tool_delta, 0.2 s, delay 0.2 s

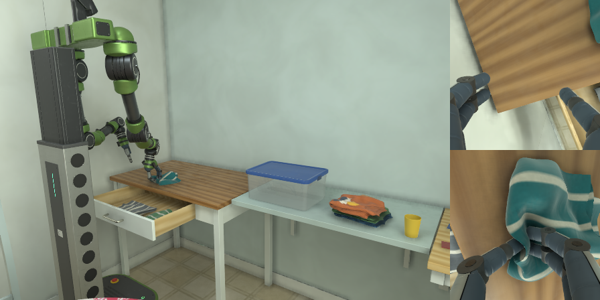R -452 591 2023, 24 93 29, 58 -38 72, 0, tips 0 -8 142, 12 9 144, -12 8 144. L -655 463 2151, 12 90 42, 38 35 -86, 90, tips 0 54 145, 12 -52 146, -12 -53 147. Base. Camera 1400, 0 20 98, 100 2 0

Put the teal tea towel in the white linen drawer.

R501502506504500500500t500518490i500486493m500485493 L500500500500500500501t500500500i500499500m500500500
